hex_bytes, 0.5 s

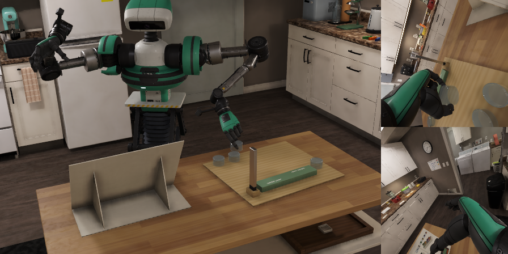R -539 442 1703, 42 53 -74, -88 2 -48, 96, tips 15 -12 123, 21 106 124, 4 106 125, -13 107 122, -28 104 102. L 158 859 1814, 42 91 -2, -3 3 100, 31, tips 15 -15 124, 15 -78 126, 6 -45 63, -10 -42 56, -22 -42 51. Base. Camera 983, -2 39 92, 100 4 0

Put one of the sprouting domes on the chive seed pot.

800800800800800800000800800800800800800800800800800800800800800800CCD5AF4FEA01820C3FD42800800800800800800800800800800800800800800800800800800
